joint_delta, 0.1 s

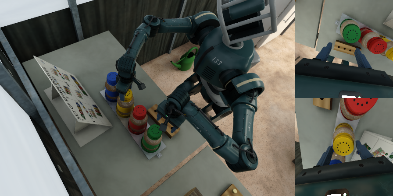R joints 98 1 -90 58 97 -95 97, 532 26 192, -1 0 -100, 63 78 -1, 70. L joints 98 57 -76 111 101 -107 -93, 409 250 242, 0 0 -100, 52 -86 0, 70. Torso joints 353. Base. Camera 669 522 996, -25 -47 -85, -95 28 12

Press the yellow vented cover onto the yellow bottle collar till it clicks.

R516501512498507481500500 B500500500
